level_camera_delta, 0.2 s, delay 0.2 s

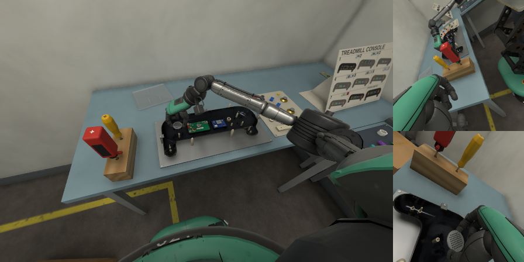R -72 460 394, -1 100 -1, -100 -1 2, 22, tips 15 21 124, 15 71 126, 7 44 64, -10 42 57, -22 41 52. L -522 292 96, 0 100 -1, -87 0 -49, 16, tips 17 -25 107, 17 -68 108, 6 -43 74, -10 -41 66, -21 -39 59. Base. Head -15 47. Camera 515, 2 79 62, 100 -2 0

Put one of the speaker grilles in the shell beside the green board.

R501508500501499501485t502508499i500492498m500500500r500500500l500500500 L500500500500500500499t500500500i500500500m500500500r500500500l500500500 B500500500
